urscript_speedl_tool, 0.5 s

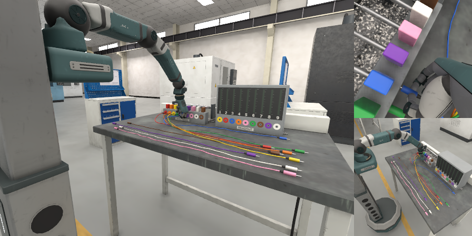R 18 219 1138, -33 76 55, 57 63 -52, 0, tips 17 36 106, 19 55 108, 7 45 63. Base. Camera 260, 0 20 98, 100 0 0

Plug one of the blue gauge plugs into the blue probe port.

speedl(in_tool([0.020, -0.005, 0.002, 0.00, 0.00, 0.00]), a=5)
rq_move(255)
set_thumb([0.000, 0.000, 0.000])
set_index([0.000, 0.000, 0.000])
set_middle([0.000, 0.000, 0.000])
set_base([0.000, 0.000, 0.000])
